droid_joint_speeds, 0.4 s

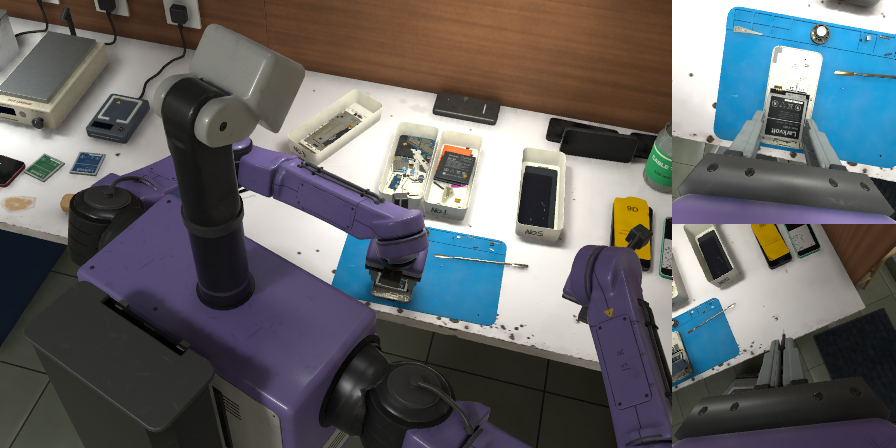R joints 78 94 109 132 55 83 11, 462 -348 176, 49 4 -87, 9 -100 0, 7. L joints 70 13 93 104 6 131 61, 427 -16 34, 29 18 -94, 36 -93 -7, 55. Torso joints 613. Base. Camera -346 -445 1165, 54 39 -75, 58 -81 0

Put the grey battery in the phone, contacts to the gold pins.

[0.00, 0.00, 0.00, 0.00, 0.00, 0.00, 0.00, 1.00, 0.00, -0.02, 0.00, -0.04, 0.00, -0.01, 0.00, 0.48, 0.000, 0.000, 0.000, 0.000]
